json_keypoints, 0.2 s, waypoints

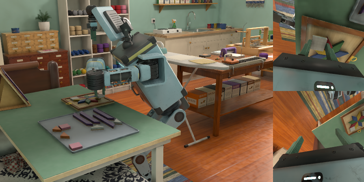R 293 -403 1196, 0 0 -100, 0 100 0, 110. L 335 11 881, 0 0 -100, 94 34 0, 46. Base. Camera 646 1889 1455, -28 -92 -28, -96 29 -1
{"right": {"points": [292.6, -402.8, 1315.9, 292.8, -467.8, 1195.9, 292.8, -337.8, 1195.9]}, "left": {"points": [334.6, 11.1, 1001.3, 366.0, 22.5, 881.4, 303.5, 0.1, 881.3]}, "base": [0.0, 0.0, 0.000]}

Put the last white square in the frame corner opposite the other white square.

{"right": {"points": [292.6, -402.9, 1315.9, 292.8, -467.8, 1195.9, 292.8, -337.8, 1195.9]}, "left": {"points": [334.9, 12.1, 993.3, 364.7, 22.9, 873.4, 305.3, 1.6, 873.3]}}
